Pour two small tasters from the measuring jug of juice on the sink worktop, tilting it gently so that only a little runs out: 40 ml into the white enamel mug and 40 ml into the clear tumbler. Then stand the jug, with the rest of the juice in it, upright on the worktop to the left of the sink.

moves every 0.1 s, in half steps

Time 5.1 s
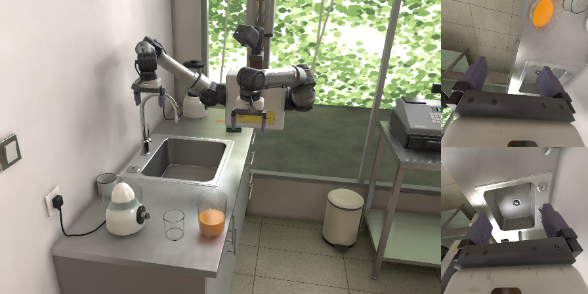C526 R427634630500600500402500518094e416593711 L526632563500600500402500518094e581602621

hold
E496490
E487465
E475432
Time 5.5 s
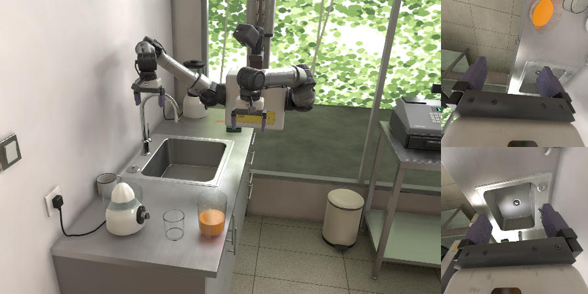C526 R427634630500600500402500518094e416593711 L526632563500600500402500518094e581602621

E464401
E457382
E456380
E462397
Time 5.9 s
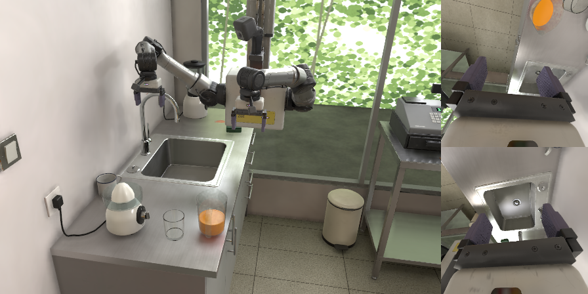C526 R427634630500600500402500518094e416593711 L526632563500600500402500518094e581602621

E473429
hold
hold
hold
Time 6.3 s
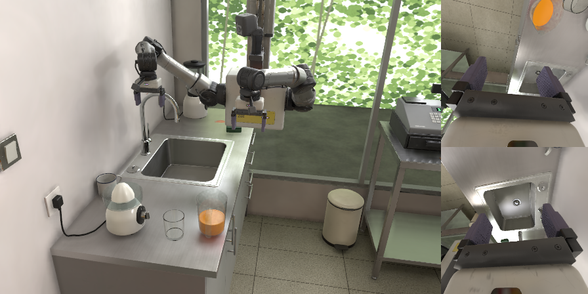C526 R427634630500600500402500518094e416593711 L526632563500600500402500518094e581602621

hold
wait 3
E508506
E529522
E559546
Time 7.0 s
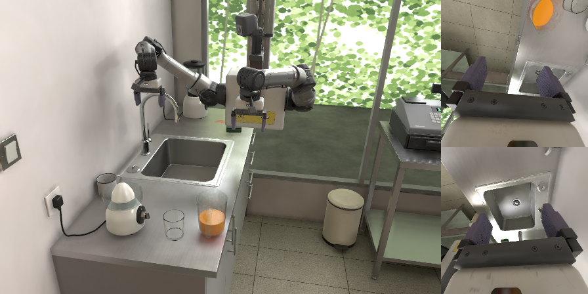C526 R427634630500600500402500518094e416593711 L526632563500600500402500518094e581602621

E591571
E619592
E640608
E652618
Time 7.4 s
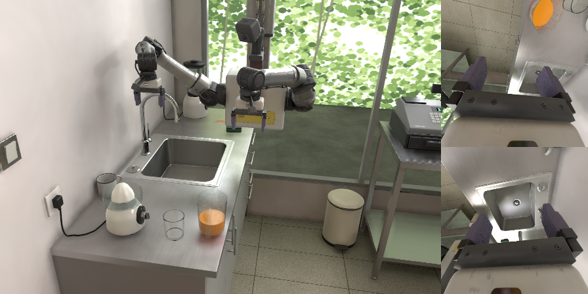C526 R427634630500600500402500518094e416593711 L526632563500600500402500518094e581602621

E653619
E643612
E624597
E597575
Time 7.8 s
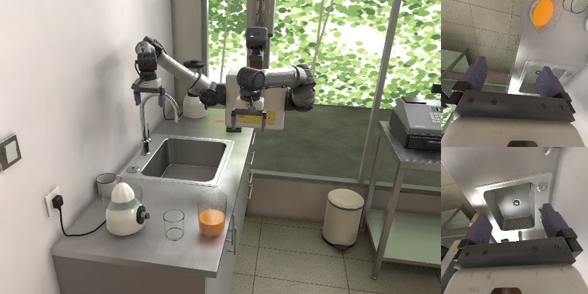C526 R427634630500600500402500518094e416593711 L526632563500600500402500518094e581602621

E564549
hold
hold
hold
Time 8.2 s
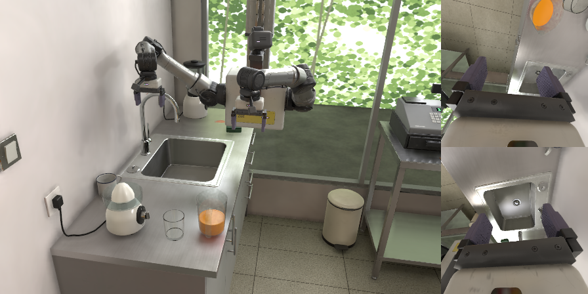C526 R427634630500600500402500518094e416593711 L526632563500600500402500518094e581602621

hold
hold
hold
R502500500 L502502500
R508502503 L513506504
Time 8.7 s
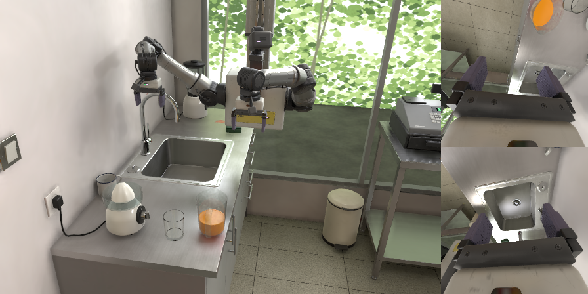C526 R427634630500600500402500518094e416593711 L526633563500600500402500518094e582602621

R519504509 L531514509
R532506515 L557524514
R543508519 L574532519
R549508522 L585538522
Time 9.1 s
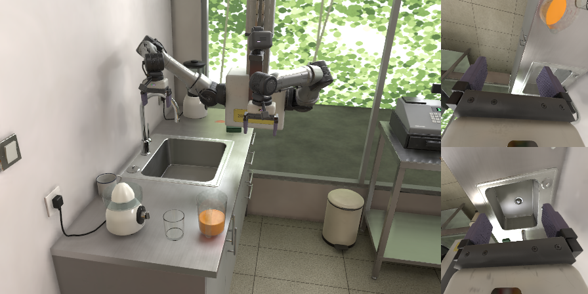C526 R435636634500600500402500518094e416592713 L539639567500600500402500518094e598599620

R551508523 L587540523e604488507
R551508523 L589540523e597492512
R551508523 L589542523e593498514
R551510525 L589542523
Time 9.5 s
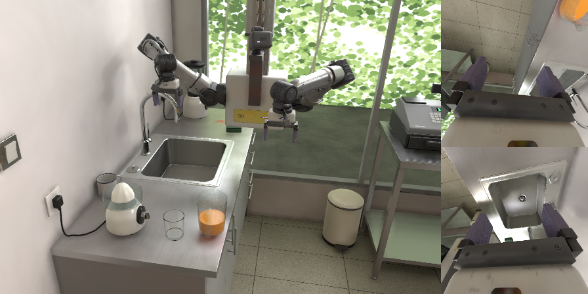C526 R446638639500600500402500518094e417590715 L559648572500600500402500518094e620597622

R551510525 L587540523
R551508523 L587540523
R553508523 L587540523
R551508523 L587540523e588536519
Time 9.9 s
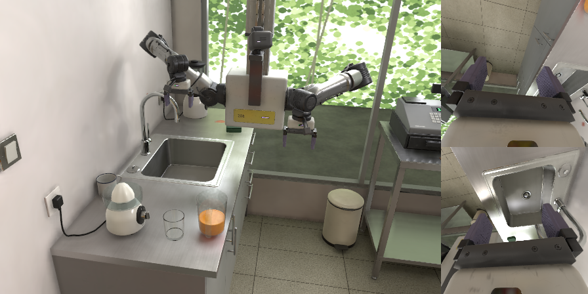C526 R456639644500600500402500518094e420587717 L576656576500600500402500518094e640601627

R549510522 L587540523
R549510522 L585540522
R547508522e505496495 L580536521e575548527
R536504516e497506491 L560528516e558544520
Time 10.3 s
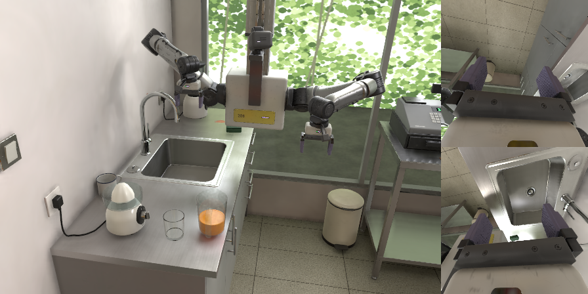C526 R468642649500600500402500518094e422584716 L596665582500600500402500518094e658610632

R523504510e493508491 L541520509
R511502506 L520508503
L506502501
hold
hold
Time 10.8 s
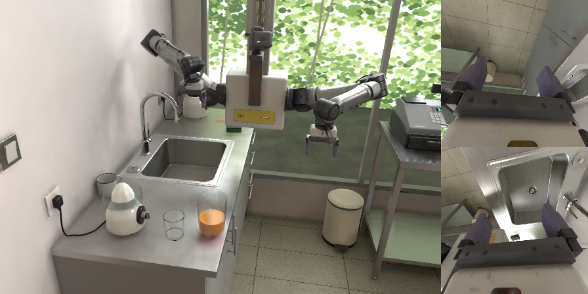C526 R470642650500600500402500518094e422585715 L600667582500600500402500518094e663613634

hold
R500494498 L500494500
R500486500e500486500 L500486500e500486500
R500478500e498476500 L500476500e500476498
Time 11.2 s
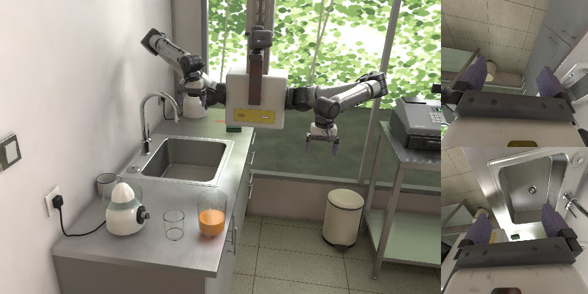C526 R470640650500600500402500518094e422584715 L600664583500600500402500518094e663612634

R498470500e498466498 L500468500e500466498
R498462500e500460500 L500462500e500460500
R500452500e502456500 L500454500e498456500
R500446500e502456502 L500446500e498456502
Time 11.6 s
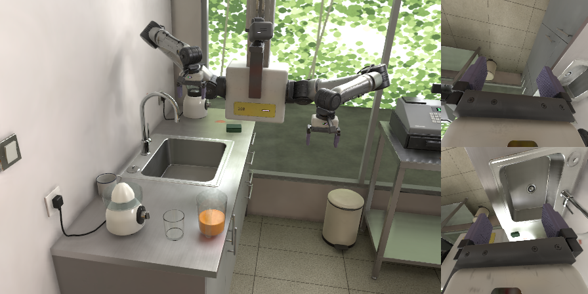C526 R470630650500600500402500518094e422576715 L600655583500600500402500518094e663604634

R500450500e502456502 L500450500e500456500
R500456500e500456500 L500456500e498458500
R500458500e500458498 L500460500e498458500
R500462500e500460498 L500462498e498460500
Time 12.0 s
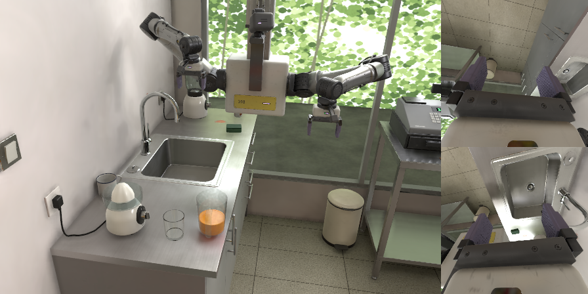C526 R470620650500600500402500518094e422566716 L600645583500600500402500518094e663594634

R500462500e500460500 L500460500e500460500
R500460500e500460498 L500460500e500460500
R500458500e500460500 L500458500e500460500
R500460500e500460500 L500460500e500460500
